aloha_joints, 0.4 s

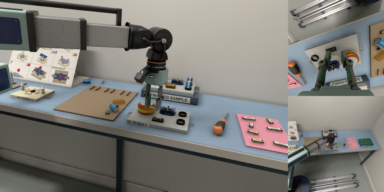R joints -34 87 101 101 0 -88 -40, 599 368 82, -1 0 -100, -96 28 1, 31. Torso joints 700. Base. Camera 734 -294 388, -23 90 -38, 96 27 6
[-0.589, 1.526, 0.101, 0.101, 0.006, -1.528, -0.693, 0.32, 0.700, 0.000, 0.000, 0.000]

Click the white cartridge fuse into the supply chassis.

[-0.578, 1.484, 0.112, 0.112, 0.004, -1.479, -0.992, 0.00, 0.700, 0.000, 0.000, 0.000]
